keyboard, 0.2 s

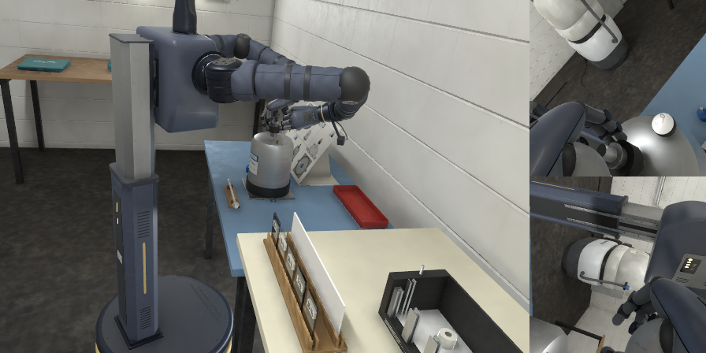R 126 459 1422, -46 50 73, -85 0 -53, 15, tips 15 25 124, 16 68 125, 6 43 75, -10 40 66, -21 39 59. L 91 507 1574, 0 100 0, 99 0 -12, 37, tips 15 -20 125, 24 -72 125, 6 -73 125, -10 -40 66, -21 -39 60. Base. Camera 1502, 4 42 91, 99 -10 0

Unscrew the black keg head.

L> q21 x17 thumb 1 -17 -4 index -1 7 -2 middle 0 7 -3 ring 0 0 -3 little 1 0 -3
